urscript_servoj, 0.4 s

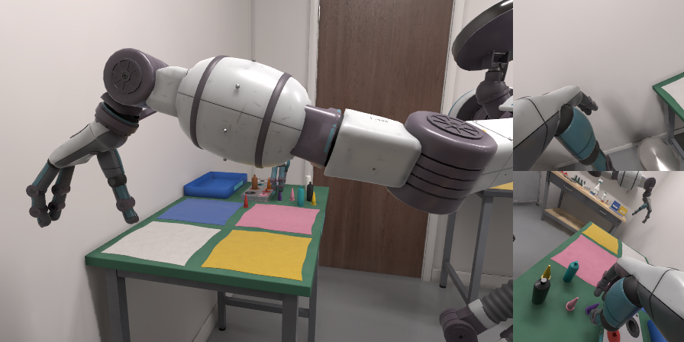R joints 91 46 -47 86 98 -85 -55, 776 -247 61, 0 1 -100, 8 100 1, 28, tips 21 34 153, 30 82 155, 5 82 154. L joints 118 51 -65 52 -113 70 -170, 955 610 215, 0 0 -100, -98 -20 0, 119, tips 21 13 152, 30 -130 154, 6 -130 154. Torso joints 373. Base. Camera 535 1078 413, 25 -95 -21, -97 -25 0
servoj([1.5796, 0.8073, -0.8284, 1.4925, 1.7109, -1.4769, -0.9524]) # right
rq_move(196) # right
set_thumb([0.021, 0.034, 0.153]) # right
set_index([0.030, 0.082, 0.155]) # right
set_middle([0.005, 0.082, 0.154]) # right
servoj([2.0523, 0.8886, -1.1259, 0.9142, -1.9661, 1.2146, -2.9610]) # left
rq_move(0) # left
set_thumb([0.021, 0.013, 0.152]) # left
set_index([0.030, -0.130, 0.154]) # left
set_middle([0.006, -0.130, 0.154]) # left
set_torso([0.373])
set_base([0.000, 0.000, 0.0000])

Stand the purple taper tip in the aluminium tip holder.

servoj([1.5512, 0.8036, -0.8298, 1.4858, 1.6967, -1.4549, -0.9727]) # right
set_thumb([0.021, 0.033, 0.153]) # right
set_index([0.030, 0.082, 0.154]) # right
